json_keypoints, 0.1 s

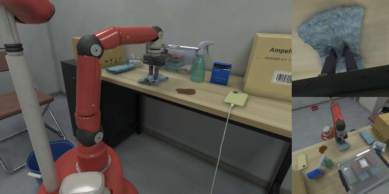R 275 -326 773, 0 0 -100, -67 -75 0, 19. Camera -624 -144 1062, 90 -14 -41, -15 -99 2
{"arm": {"points": [274.4, -325.9, 892.5, 287.6, -311.3, 772.5, 261.4, -340.6, 772.5]}}

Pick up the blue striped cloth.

{"arm": {"points": [272.8, -326.8, 892.2, 282.7, -316.0, 772.2, 263.0, -337.7, 772.2]}}
